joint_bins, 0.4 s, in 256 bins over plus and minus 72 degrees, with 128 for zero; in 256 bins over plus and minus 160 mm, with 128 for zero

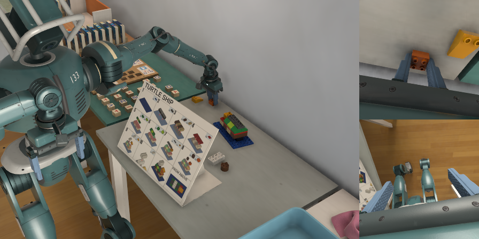R joints 116 41 -87 120 -62 97 -98, 330 -124 1112, 0 0 -100, 0 -100 0, 110. L joints 93 111 -137 51 -62 47 -167, 37 800 780, 3 16 -99, -99 17 -1, 31. Torso joints 388. Base. Camera 1105 -446 1795, -59 57 -57, 69 73 1

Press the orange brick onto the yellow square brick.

128 128 128 128 128 128 128 255 108 131 152 143 117 131 154 41 128 128 128 128
